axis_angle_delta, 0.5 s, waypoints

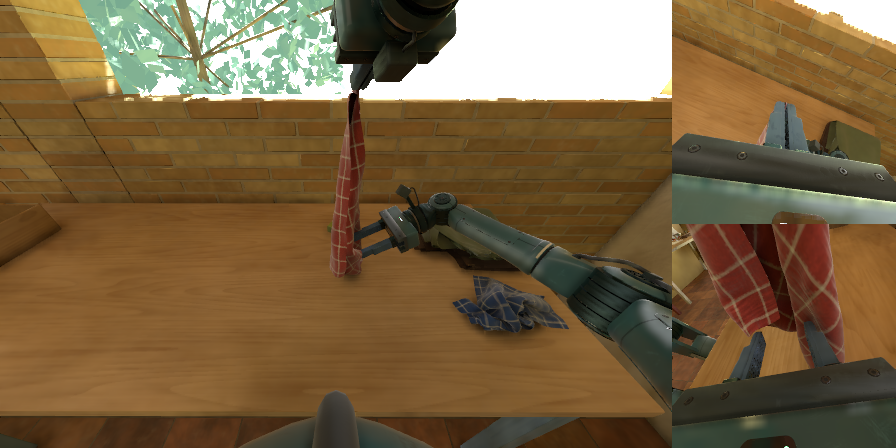R 523 -60 161, -20 92 -35, 98 22 1, 50. L 492 -34 497, 84 22 -50, 25 -97 0, 2. Base. Head 0 36. Camera 117 0 516, 81 0 -59, 0 -100 0

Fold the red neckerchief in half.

right position: 0.0 0.1 0.0; rotation: 0.67 0.70 -0.27 0.1
left position: 0.0 0.0 0.0; gripper: 0.0
